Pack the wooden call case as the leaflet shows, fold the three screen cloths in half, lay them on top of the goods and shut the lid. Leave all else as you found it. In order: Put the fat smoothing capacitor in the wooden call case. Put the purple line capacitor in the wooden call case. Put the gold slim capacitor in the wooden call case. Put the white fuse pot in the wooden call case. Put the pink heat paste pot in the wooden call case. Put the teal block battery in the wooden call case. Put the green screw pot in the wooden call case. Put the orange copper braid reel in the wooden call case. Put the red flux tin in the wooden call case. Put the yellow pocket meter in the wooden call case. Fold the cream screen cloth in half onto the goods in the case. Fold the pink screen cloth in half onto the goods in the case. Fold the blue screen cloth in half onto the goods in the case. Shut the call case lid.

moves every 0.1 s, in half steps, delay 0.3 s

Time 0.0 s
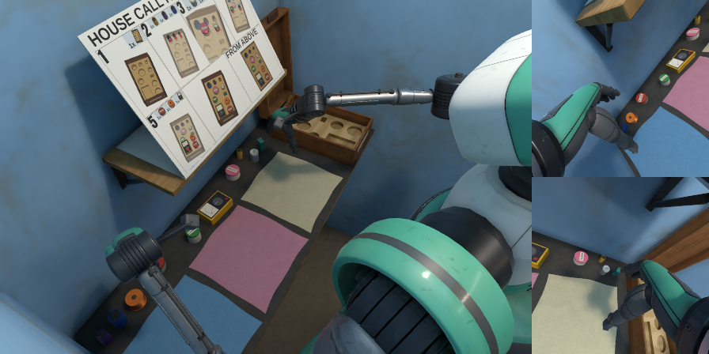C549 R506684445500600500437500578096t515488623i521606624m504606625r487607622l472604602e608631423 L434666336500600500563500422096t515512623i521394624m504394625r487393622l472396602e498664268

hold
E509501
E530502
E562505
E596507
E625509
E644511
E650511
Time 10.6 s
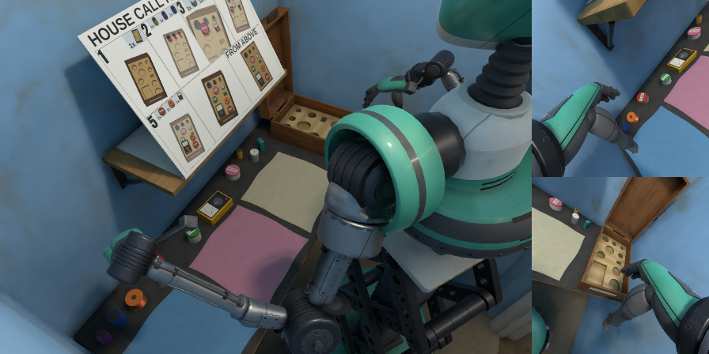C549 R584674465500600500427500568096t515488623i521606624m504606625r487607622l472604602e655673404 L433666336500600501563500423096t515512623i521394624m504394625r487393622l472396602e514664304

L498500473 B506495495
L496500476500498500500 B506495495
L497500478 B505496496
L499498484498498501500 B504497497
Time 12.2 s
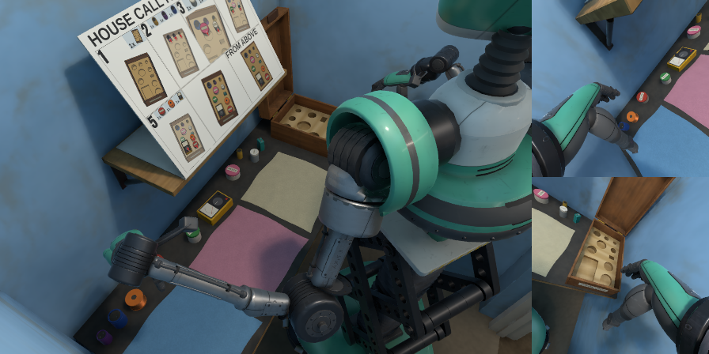C549 R590676472500600500429500571096t515488623i521606624m504606625r487607622l472604602e660673409 L433668335500600500563500422096t515512623i521394624m504394625r487393622l472396602e515663311

R500552500498500501500e516538509 L500552500498500501500e504542499
R500544500e513538513 L499544498e502540499
R500540500500500500500e513538513 L500540500500500500500e500538500
R500540500e513538513 L500540500e502538499
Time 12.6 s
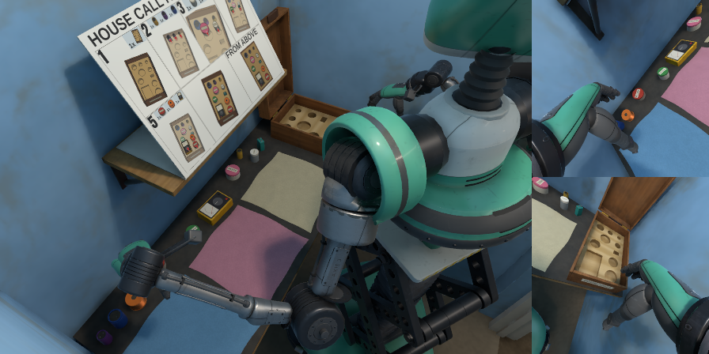C549 R590686472500600499429501571096t515488623i521606624m504606625r487607622l472604602e664680411 L433677336500600500563500422096t515512623i521394624m504394625r487393622l472396602e517671310

R500540500e515536514 L500540500e501538497
R500532500e513536519 L500534500e499536498
R500516500e513526521 L500520500e499526496
R500502500503500501500e510508516 L500504500e499510496
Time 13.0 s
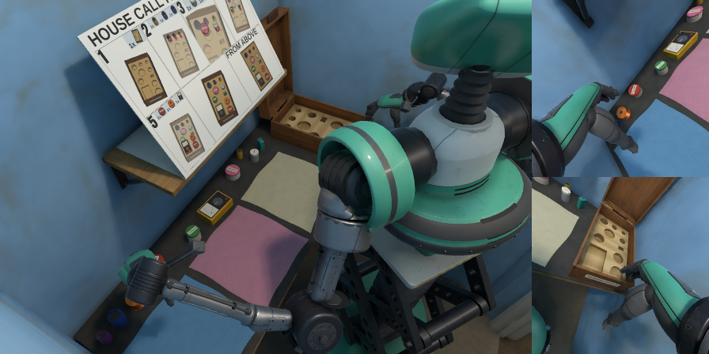C549 R590696472500600499429501571096t515488623i521606624m504606625r487607622l472604602e667688413 L433688335500600499563499422096t515512623i521394624m504394625r487393622l472396602e517679310

R500496500 Le501500497
R500500500500500500500
R500502500 L501502497502500499500
R500502500 L500502500
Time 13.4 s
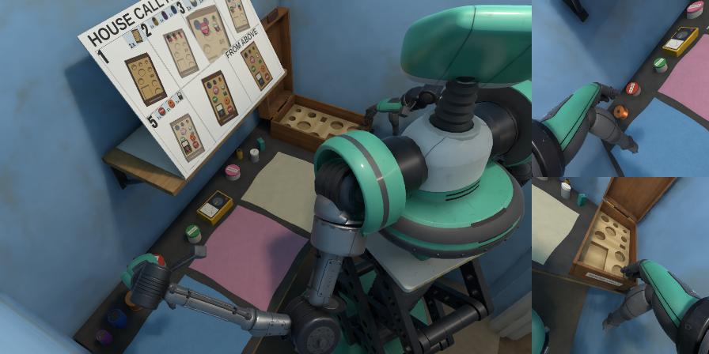C549 R590699472500600500429500571096t515488623i521606624m504606625r487607622l472604602e670693417 L433691336500600500563500423096t515512623i521394624m504394625r487393622l472396602e517685309

L500502500500500500500 E508501
L500500500 E529504
L500500500 E561508
E595513
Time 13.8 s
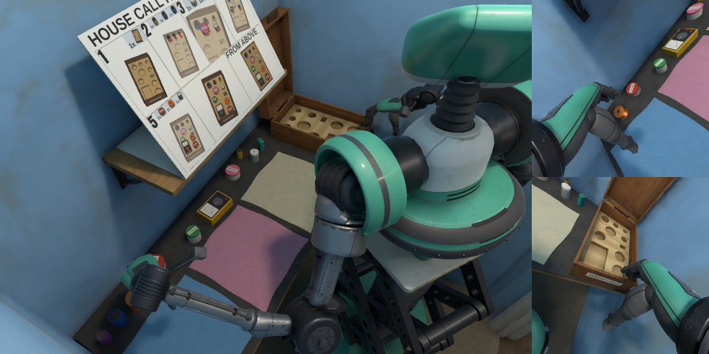C549 R590699472500600500429500571096t515488623i521606624m504606625r487607622l472604602e670692417 L433691335500600500563500423096t515512623i521394624m504394625r487393622l472396602e517685309

E624518
E641520
E645521
E635519
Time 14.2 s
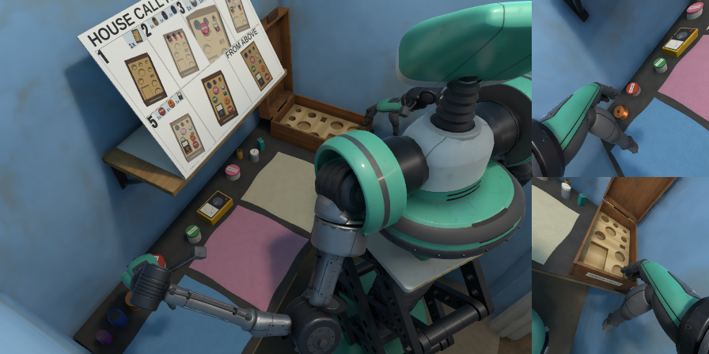C549 R590699472500600500429500571096t515488623i521606624m504606625r487607622l472604602e670692417 L433691335500600500563500422096t515512623i521394624m504394625r487393622l472396602e517685309

E611516
E577511
hold
hold
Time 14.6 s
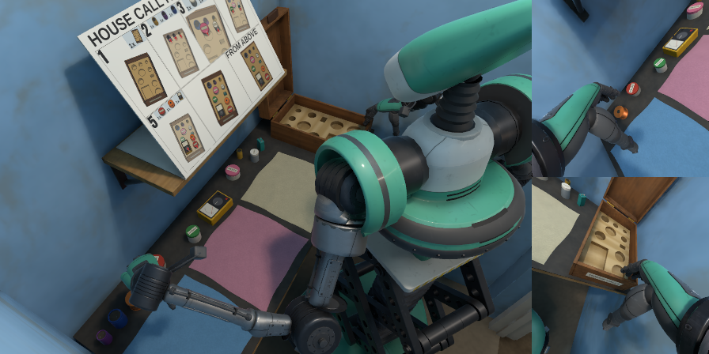C549 R590699472500600500429500571096t515488623i521606624m504606625r487607622l472604602e670692417 L433691335500600500563500422096t515512623i521394624m504394625r487393622l472396602e517685309

hold
hold
hold
hold
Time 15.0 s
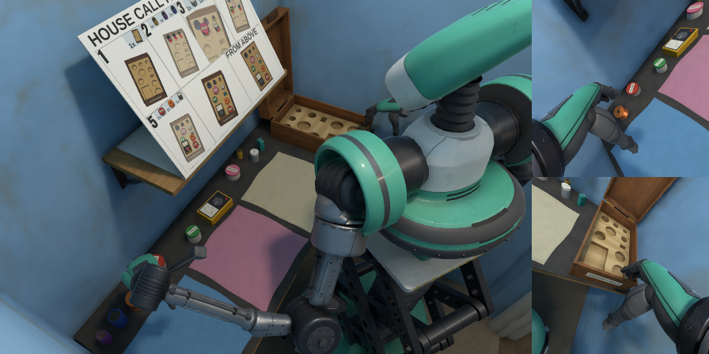C549 R590699472500600500429500571096t515488623i521606624m504606625r487607622l472604602e670692417 L433691335500600500563500422096t515512623i521394624m504394625r487393622l472396602e517685309

hold
Lm500501500
Li498500500m500515500r500508501l500501501
Li496500500m500547485r500538496l502520507
Li495500500m501555465r502563471l505552498
Lm502541453r502553450l507562471
Li498500500m502517465r502526452l505540452
Lr501504474l502513464
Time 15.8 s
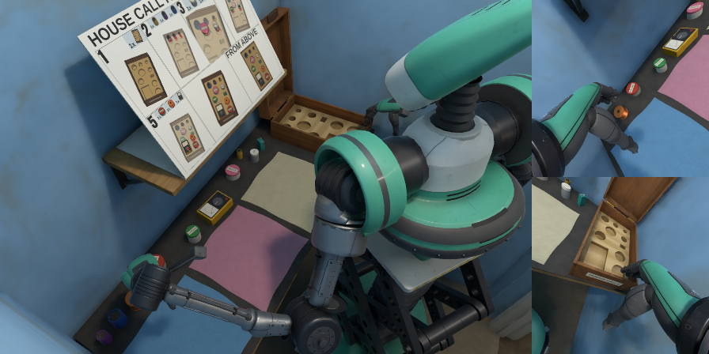C549 R590699472500600500429500571096t515488623i521606624m504606625r487607622l472604602e670692417 L433691335500600500563500422092t515512623i519394624m504415623r487407623l472401605e517685309

Lm501501495l500500483
Lr500499497
L497502500499500501500t500495501i500505501m500500499r500500498l500499497
L493504499497498503500t500489501i500511501
